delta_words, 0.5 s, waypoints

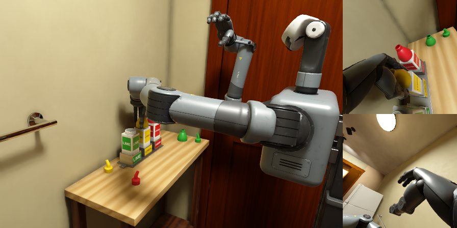R 175 -51 928, -47 32 -82, -27 -94 -21, 68, tips 17 4 124, 27 89 125, 6 89 125, -16 89 121. L -122 360 1058, 0 100 0, 6 0 -100, 57, tips 16 -10 124, 27 -84 125, 6 -83 125, -15 -76 121. Base. Camera 521, 1 28 96, 100 -4 0

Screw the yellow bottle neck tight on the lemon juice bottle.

R right 1 near 1 open 1t500500500i500499500m500500500r500500500 L right 2 ccw 52 open 2t500502500i500500500m500499500r500496500 B500500500
